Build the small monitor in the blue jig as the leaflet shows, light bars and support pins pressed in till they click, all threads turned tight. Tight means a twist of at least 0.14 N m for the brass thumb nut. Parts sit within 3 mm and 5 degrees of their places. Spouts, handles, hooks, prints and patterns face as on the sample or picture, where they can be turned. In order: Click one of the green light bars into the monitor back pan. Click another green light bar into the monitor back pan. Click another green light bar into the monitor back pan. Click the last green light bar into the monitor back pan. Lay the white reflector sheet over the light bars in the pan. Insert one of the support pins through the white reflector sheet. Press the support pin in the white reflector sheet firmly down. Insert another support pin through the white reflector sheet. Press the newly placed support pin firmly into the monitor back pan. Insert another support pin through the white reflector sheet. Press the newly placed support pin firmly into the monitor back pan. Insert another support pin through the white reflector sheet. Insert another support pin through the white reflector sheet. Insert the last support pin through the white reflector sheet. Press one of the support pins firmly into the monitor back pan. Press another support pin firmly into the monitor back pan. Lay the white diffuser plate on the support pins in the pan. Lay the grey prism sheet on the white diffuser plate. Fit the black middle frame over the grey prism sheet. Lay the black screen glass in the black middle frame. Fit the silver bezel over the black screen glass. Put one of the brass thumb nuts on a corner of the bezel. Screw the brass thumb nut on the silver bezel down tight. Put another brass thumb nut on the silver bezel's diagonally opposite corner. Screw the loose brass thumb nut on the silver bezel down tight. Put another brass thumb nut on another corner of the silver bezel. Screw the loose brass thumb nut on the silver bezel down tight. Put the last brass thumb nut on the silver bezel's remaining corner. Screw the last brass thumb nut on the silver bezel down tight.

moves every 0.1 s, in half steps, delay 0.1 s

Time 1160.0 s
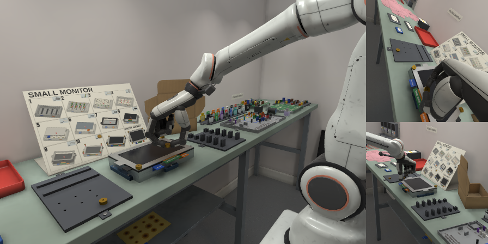C515 R490564416495600501400495496005t524547655i526583656m509563591r486559582l469559574e588473345

R561510579500456497500
R560516577500454497500
R555522567499458494500
R539522548499470494500
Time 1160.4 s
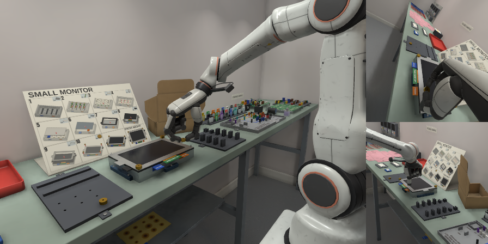C515 R503565432495600500407495464005t524547655i526583656m509563591r486559582l469559574e579473360

R524516528500482497500
R513508512501490496500
hold
R501500498500500497500
